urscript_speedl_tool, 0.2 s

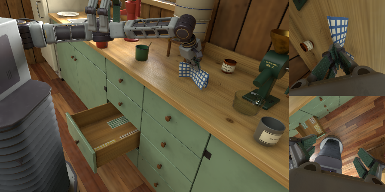R -97 143 567, 0 100 0, -14 0 -99, 112. L 273 375 881, 42 84 34, -66 55 -51, 2. Camera 1366, 4 54 84, 100 -8 0

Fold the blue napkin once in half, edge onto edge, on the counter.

speedl(in_tool([0.000, 0.000, 0.000, 0.00, 0.00, 0.00]), a=5) # right
rq_move(0) # right
speedl(in_tool([0.054, 0.056, 0.066, 0.55, -0.01, -0.04]), a=5) # left
rq_move(244) # left
